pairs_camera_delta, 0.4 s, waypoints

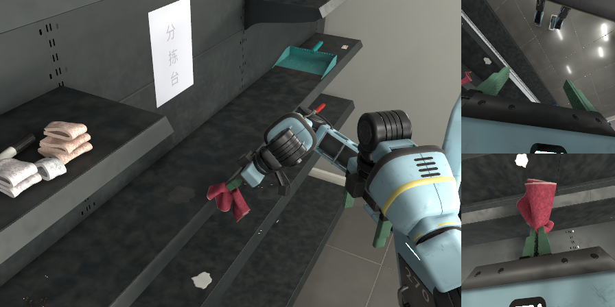R 3 82 1179, -62 46 64, -41 50 -76, 4. L 264 134 893, -1 83 55, 27 53 -80, 110. Camera 1949, 1 -83 -55

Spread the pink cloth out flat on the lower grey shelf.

R: position x=+0 y=+0 z=+0 grip=-1 | L: position x=+0 y=-1 z=+0
